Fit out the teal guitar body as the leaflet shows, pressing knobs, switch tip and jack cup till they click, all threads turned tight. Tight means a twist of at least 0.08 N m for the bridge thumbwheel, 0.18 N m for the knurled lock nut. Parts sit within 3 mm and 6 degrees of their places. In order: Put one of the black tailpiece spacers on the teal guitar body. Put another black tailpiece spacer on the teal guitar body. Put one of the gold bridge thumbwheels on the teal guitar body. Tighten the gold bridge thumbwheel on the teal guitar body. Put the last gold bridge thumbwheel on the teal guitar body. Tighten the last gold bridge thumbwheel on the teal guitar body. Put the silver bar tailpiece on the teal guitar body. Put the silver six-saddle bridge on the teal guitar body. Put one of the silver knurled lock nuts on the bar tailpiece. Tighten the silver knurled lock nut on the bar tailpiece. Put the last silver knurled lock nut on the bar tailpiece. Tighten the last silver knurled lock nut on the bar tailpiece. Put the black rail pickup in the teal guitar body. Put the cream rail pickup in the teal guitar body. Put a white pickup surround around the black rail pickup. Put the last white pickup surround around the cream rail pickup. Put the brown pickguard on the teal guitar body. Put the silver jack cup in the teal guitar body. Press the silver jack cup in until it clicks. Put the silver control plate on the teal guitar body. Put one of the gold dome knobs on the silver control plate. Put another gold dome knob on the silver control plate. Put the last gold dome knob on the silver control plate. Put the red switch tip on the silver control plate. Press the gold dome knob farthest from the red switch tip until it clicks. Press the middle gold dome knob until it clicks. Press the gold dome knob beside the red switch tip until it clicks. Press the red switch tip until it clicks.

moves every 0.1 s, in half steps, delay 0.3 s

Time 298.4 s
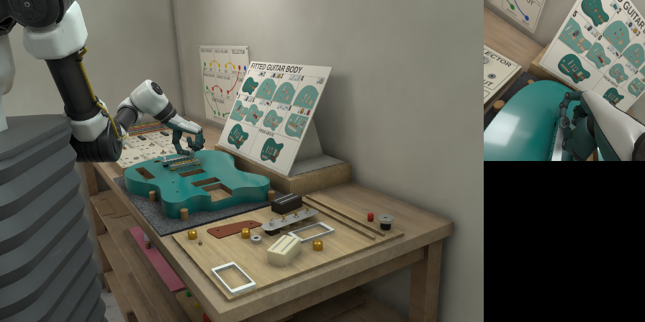C516 R459589564500600500595500531003t507534607i528560608m506545569r490542562l478540556e420551478

Rt507504497i494495497
Rt507504497
hold
Rt503498499i499500499
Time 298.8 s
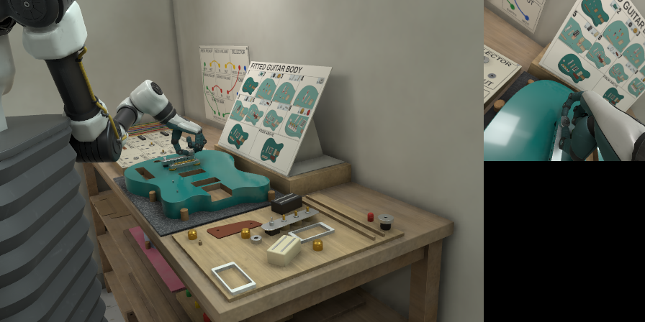C516 R459589564500600500595500531006t514533607i522563608m506545569r490542562l478540556e420551478

Rt502497499i499503499
R498498499t501497500i499504500
Rt497498500i502503500
Rt492500500i508500500
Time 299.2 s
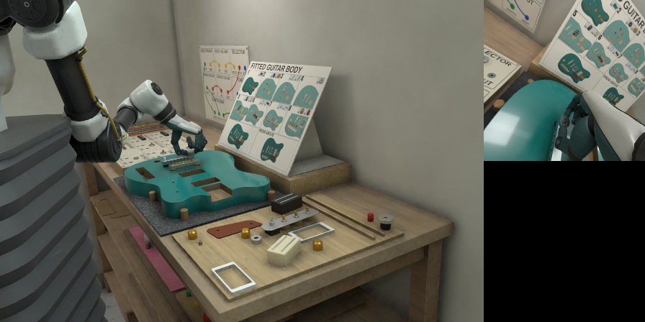C516 R459589564500600500595500531008t518531607i518563608m506545569r490542562l478540556e420551478

Rt487502500i511497500
Rt488503500i511495500
Rt493504500i505495500
Rt500506500i499493499
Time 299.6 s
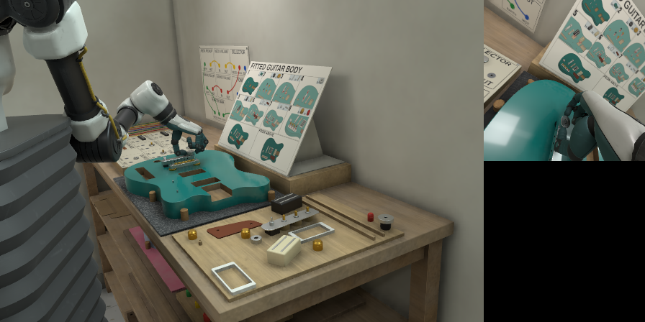C516 R459589564500600500595500531013t515528606i520567607m506545569r490542562l478540556e420551478

Rt505508499i496492498
Rt507506499i496493498
Ri496495498
hold
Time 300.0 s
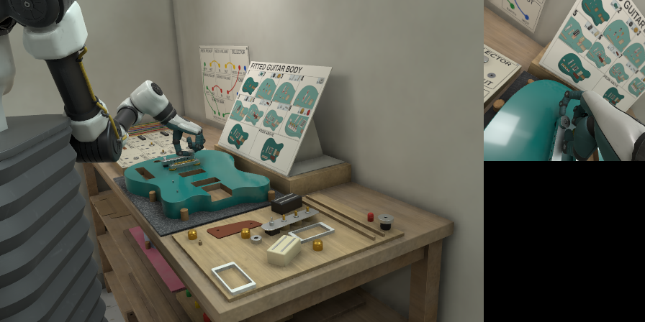C516 R459589564500600500595500531005t505533606i530561607m506545569r490542562l478540556e420551478

Rt506503498i495496497
Rt507503498i495496497
Rt508503497i494496496
Rt508504497i494495497
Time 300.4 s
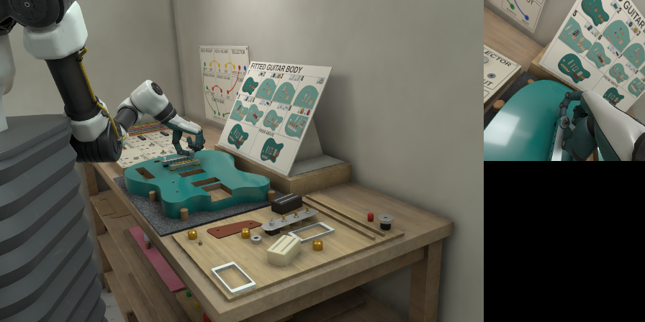C516 R459589564500600500595500531003t508534607i528560608m506545569r490542562l478540556e420551478

Rt507504497i495494497
Rt506504497
Rt503498499i498499499
Rt502498499i499502499
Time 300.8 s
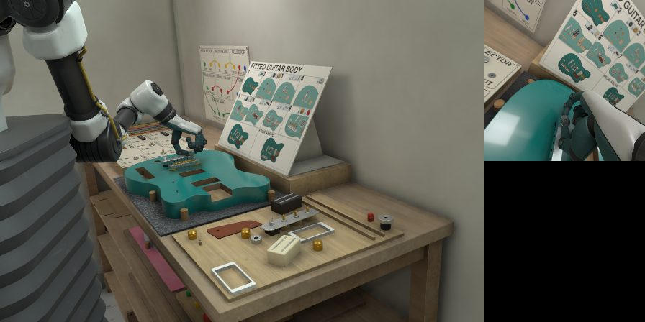C516 R459589564500600500595500531006t514533607i522564608m506545569r490542562l478540556e420551478

Rt502497499i500504499
R498496499t500498500
Rt494499500i505502500
Rt489501500i510498500
